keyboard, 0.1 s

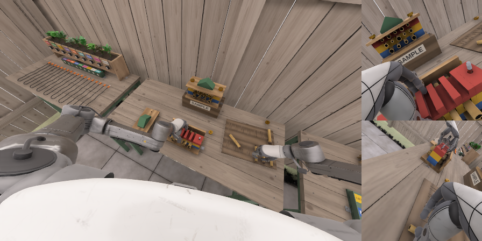R 465 726 212, 0 100 0, -93 0 37, 7, tips 17 34 122, 18 68 124, 7 47 80, -11 44 71. L 11 673 360, 17 99 2, -48 9 -87, 50, tips 13 -17 134, 26 -80 135, 7 -85 136, -11 -47 60. Base. Camera 770, 0 83 56, 100 0 0

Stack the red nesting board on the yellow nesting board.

R> x1 L> f1 x14 thumb 1 13 2 index 1 -4 1 middle 0 -8 3
